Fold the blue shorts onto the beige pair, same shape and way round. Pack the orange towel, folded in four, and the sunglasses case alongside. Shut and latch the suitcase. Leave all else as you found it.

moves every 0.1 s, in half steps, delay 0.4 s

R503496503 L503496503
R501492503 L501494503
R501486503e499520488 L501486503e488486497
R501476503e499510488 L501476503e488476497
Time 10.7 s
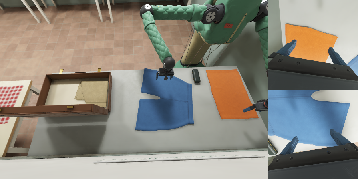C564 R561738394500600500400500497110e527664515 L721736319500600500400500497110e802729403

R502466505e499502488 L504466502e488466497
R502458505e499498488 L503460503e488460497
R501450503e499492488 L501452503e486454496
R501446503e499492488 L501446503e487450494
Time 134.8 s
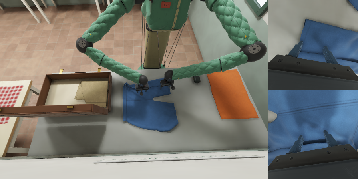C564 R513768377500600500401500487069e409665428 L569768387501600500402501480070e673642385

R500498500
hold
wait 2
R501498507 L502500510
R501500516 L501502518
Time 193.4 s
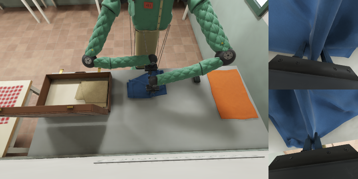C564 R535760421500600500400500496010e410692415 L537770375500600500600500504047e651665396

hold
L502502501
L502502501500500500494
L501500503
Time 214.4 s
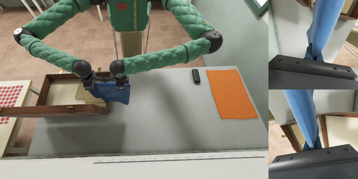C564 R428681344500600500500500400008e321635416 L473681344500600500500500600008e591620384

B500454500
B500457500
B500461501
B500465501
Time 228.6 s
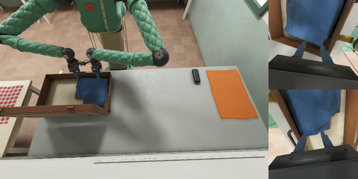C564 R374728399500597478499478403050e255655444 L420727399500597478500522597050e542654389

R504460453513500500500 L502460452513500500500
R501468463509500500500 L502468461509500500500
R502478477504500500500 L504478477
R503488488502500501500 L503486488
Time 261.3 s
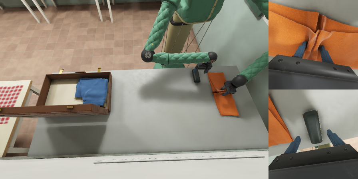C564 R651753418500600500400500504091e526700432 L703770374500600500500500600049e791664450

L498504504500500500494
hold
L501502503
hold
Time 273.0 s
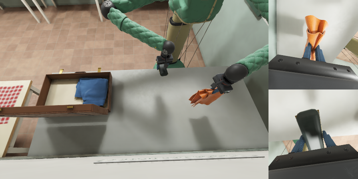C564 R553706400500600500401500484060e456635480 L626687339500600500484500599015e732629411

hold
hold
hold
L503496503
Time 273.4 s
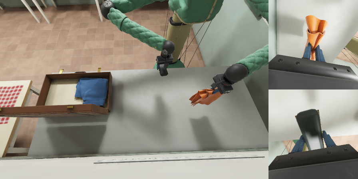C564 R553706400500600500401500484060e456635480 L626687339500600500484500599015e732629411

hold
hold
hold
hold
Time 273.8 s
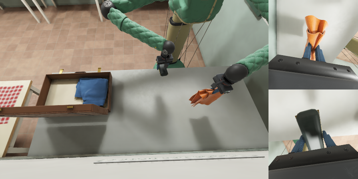C564 R553706400500600500401500484060e456635480 L626687339500600500484500599015e732629411

hold
hold
hold
hold
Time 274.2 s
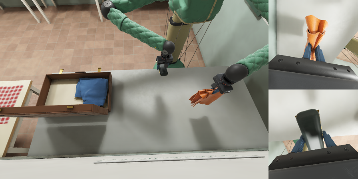C564 R553706400500600500401500484060e456635480 L626687339500600500484500599015e732629411

hold
hold
hold
B500499500
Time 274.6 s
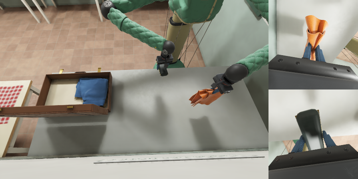C564 R553706400500600500401500484060e456635480 L626687339500600500484500599015e732629411

B500497500
B499495500
B499493500
R501496503 B499491499
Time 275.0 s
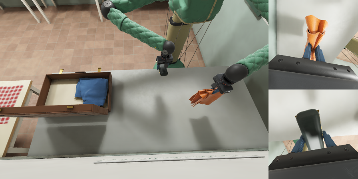C564 R553706400500600500401500484060e456635480 L626687339500600500484500599015e732629411

B499490499
B499488499
B498486499
B498483499
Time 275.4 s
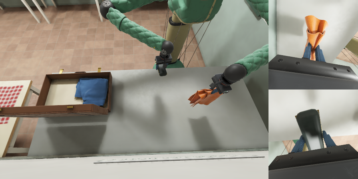C564 R550706400500600500401500484060e453635480 L623687339500600500484500599015e728629411

B498482499
B498480498
B498478498
B497476498
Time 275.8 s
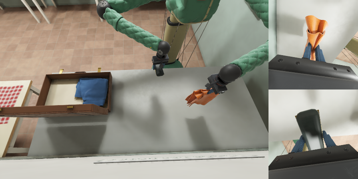C564 R543706400500600500401500485060e447635480 L616687339500600500485500599015e722629411

B497475498
B497473498
B497472498
B496470498
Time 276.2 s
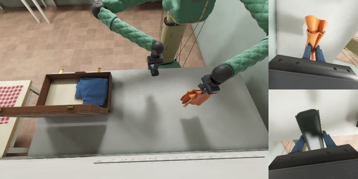C564 R533706400500600500401500485060e437635481 L606687338500600500485500599015e711629410

B496468497
B497467497
B496466498
B496464498
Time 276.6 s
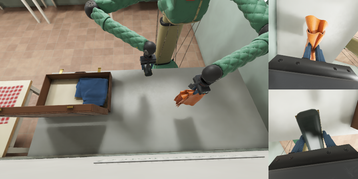C564 R519706400500600500401500486060e424635482 L592687338500600500486500599015e698629409

B496463497
B495462497
B495460497
B496459497
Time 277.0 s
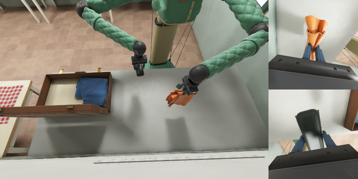C564 R503706401500600500401500487060e408635483 L575687338500600500486500599015e682629408

B495457497
B495457497
B495457496
B495455496
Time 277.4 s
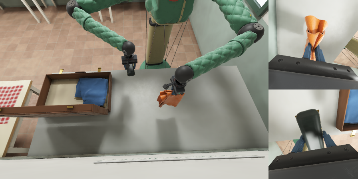C564 R484706401500600500401500487060e390635484 L556687338500600500487500599015e663629407

B495455497
B495455497
B495453496
B494452496
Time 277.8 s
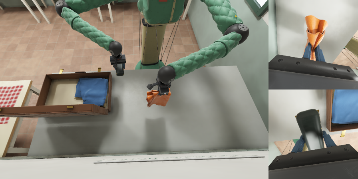C564 R463706402500600500401500488060e370635486 L534687338500600500488500599015e642629406

B494453497
B495453496
B495451496
B494451497
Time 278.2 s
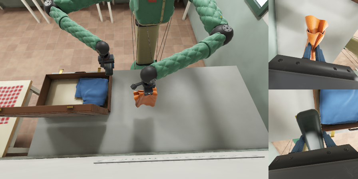C564 R441706403500600500401500490060e348635488 L511687338500600500489500599015e620629405

B494451497
B495451496
B494450496
B494452496
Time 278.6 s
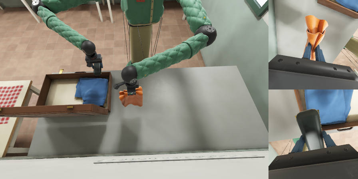C564 R418706404500600500400500491060e326635490 L487687339500600500490500600015e597629404

B495451496
B495452497
B494452497
B494452496
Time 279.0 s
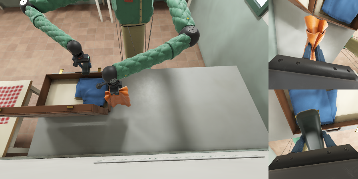C564 R394706406500600500400500492060e304635493 L463687340500600500491500600015e574629404

B495453496
B495452496
B494453497
B494454497
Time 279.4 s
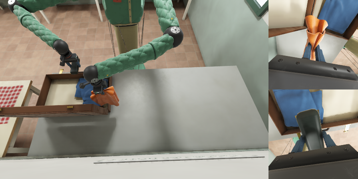C564 R372706408500600500400500493060e282635496 L440687341500600500492500600015e551629404

B495455496
B495456496
B495456497
B496458497
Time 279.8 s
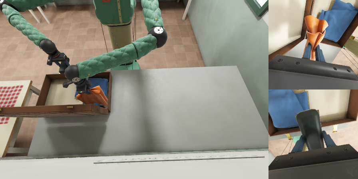C564 R349706410500600500400500494060e261635499 L416687342500600500493500600015e528629404

B495459497
B495460497
B496461497
B496461497
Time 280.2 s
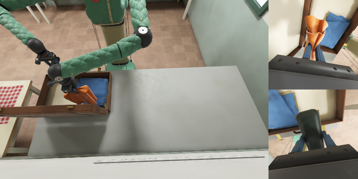C564 R329706412500600500400500495060e241635502 L395687343500600500494500600015e508629404

L501496503500502500500 B496463498
B496465498
B496467497
B496468497
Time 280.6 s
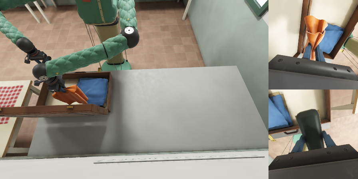C564 R310706414500600500400500496060e223635505 L376687345500600500495500600015e489629405

B496469498
B497470498
B497473498
B497473498
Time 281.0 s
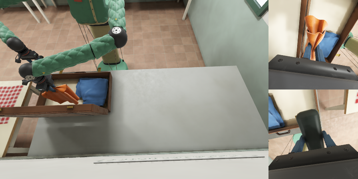C564 R294706416500600500400500497060e208635507 L359687346500600500496500600015e473629405

B497475498
B497478498
B498479498
B498481499
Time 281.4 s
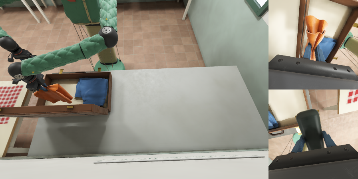C564 R280706418500600500400500497060e195635509 L345687348500600500497500600015e459629406

B498483499
B498484499
B499486499
B499488499
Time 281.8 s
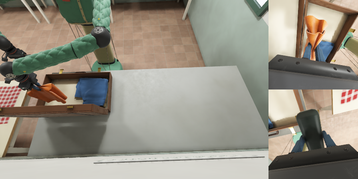C564 R270706419500600500400500498060e185635511 L335687349500600500497500600015e449629406

B499490499
B499492500
B499494500
B499496500
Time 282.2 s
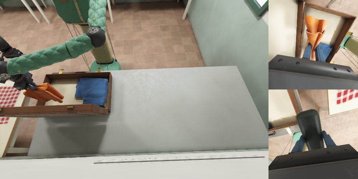C564 R264706420500600500400500498060e179635512 L328687349500600500498500600015e442629406

hold
hold
hold
hold
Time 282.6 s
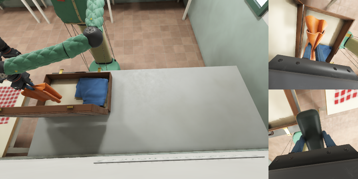C564 R261706421500600500400500498060e176635513 L325687350500600500498500600015e440629407

hold
hold
hold
hold
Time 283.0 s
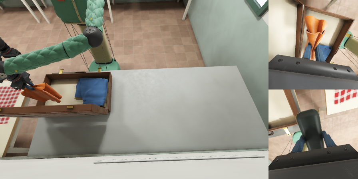C564 R261706421500600500400500498060e176635513 L325687350500600500498500600015e439629407

hold
hold
hold
L503496503
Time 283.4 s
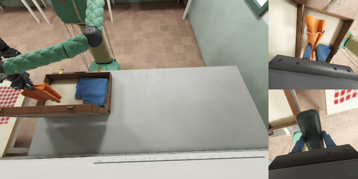C564 R261706421500600500400500498060e176635513 L325687350500600500498500600015e439629407

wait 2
L498500499
L494506495497500501500
L489514491496500500500
L487520485494500499500
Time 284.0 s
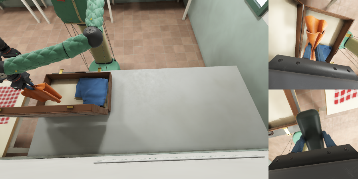C564 R261706421500600500400500498060e176635513 L325687350500600500498500600015e440629407

L486526483491500500500
L486528483491500500500
L487530485491502500500
L490532484491500500500
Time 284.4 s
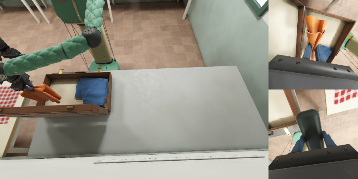C564 R261706421500600500400500498060e176635513 L322690347501600497497503600015e436630407

L492534483491500500500
L493534486489500499500e466518502
L494536489489500499500e468518503
L496538489489500499500e472524505
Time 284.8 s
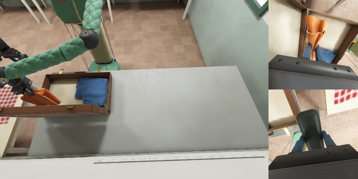C564 R261706421500600500400500498060e176635513 L319698343500600492497508600015e432634407

L501538494488500501500e475528502
L501536498490500502500e481524502
L504538502491502500500
L502536505489502499500
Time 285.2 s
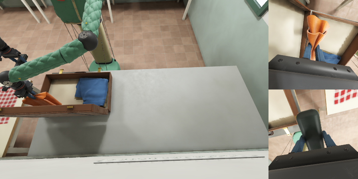C564 R261706421500600500400500498060e176635513 L317707339501599485497515599015e429637407

L502530514489500499500
L502526525489500499500
L500524533489500499500
L501520536489500499500
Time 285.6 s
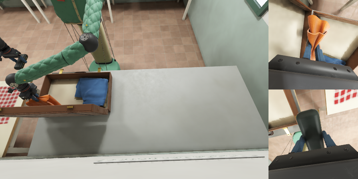C564 R261706421500600500400500498060e176635513 L317716339501598478498522598015e430641408

L501522536489500499500
L502522534491500500500e490516502
L500522533493500501500e490514502
L502524534493500501500
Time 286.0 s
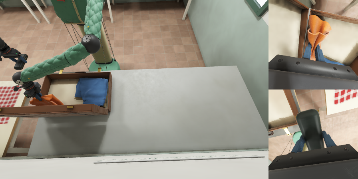C564 R261706421500600500400500498060e176635513 L317722345501596471498529596015e433644408

L502526534493498501500
L500524533494500499500
L500524533494500499500
L500522533494500499500
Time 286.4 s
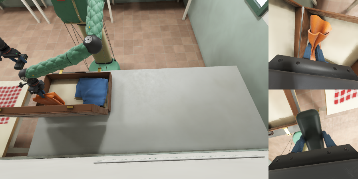C564 R261706421500600500400500498060e176635513 L317728352501594466498534594015e435646409

L501520531494500499500
L501518527496500500500
L502516521496500500500
L502510514
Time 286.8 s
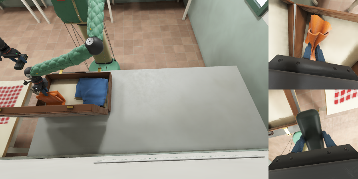C564 R261706421500600500400500498060e176635513 L317734359501592462497538592015e435650410

hold
hold
L501496503
hold
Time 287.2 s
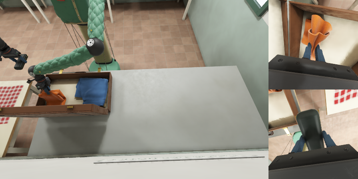C564 R261706421500600500400500498060e176635513 L317738363501591460498540591015e436652410

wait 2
L502498505
L502502510
L501510516497500501500e482510501
L501514522e484510501
L500516524496500500500
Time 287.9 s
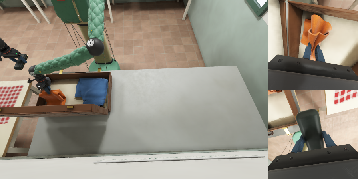C564 R261706421500600500400500498060e176635513 L316739364501591460498540591015e436652410

L501518527
L500520529
L500518529
L502520529
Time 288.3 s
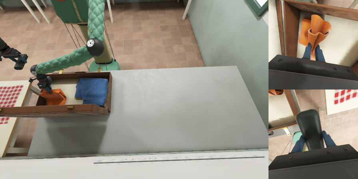C564 R261706421500600500400500498060e176635513 L316742368501591458497542591015e435654411

L502518529497498501500
L500518529
L499518530498500499500
L502518529
